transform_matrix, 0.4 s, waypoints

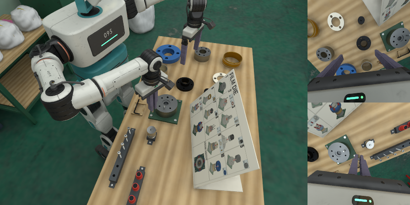R 425 -77 147, -1 -1 -100, -23 -97 1, 8. L 408 279 188, 0 0 -100, 0 -100 0, 128. Base. Camera 733 -473 824, -37 49 -79, 82 58 -3
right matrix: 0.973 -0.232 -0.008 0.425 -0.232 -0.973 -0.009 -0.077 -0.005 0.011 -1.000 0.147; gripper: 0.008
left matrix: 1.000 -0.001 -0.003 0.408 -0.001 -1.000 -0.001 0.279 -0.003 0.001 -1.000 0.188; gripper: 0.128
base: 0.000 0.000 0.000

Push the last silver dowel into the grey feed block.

right matrix: 1.000 -0.003 -0.007 0.419 -0.003 -1.000 0.001 0.023 -0.007 -0.001 -1.000 0.143; gripper: 0.000
left matrix: 1.000 -0.001 -0.003 0.408 -0.001 -1.000 -0.002 0.279 -0.003 0.002 -1.000 0.188
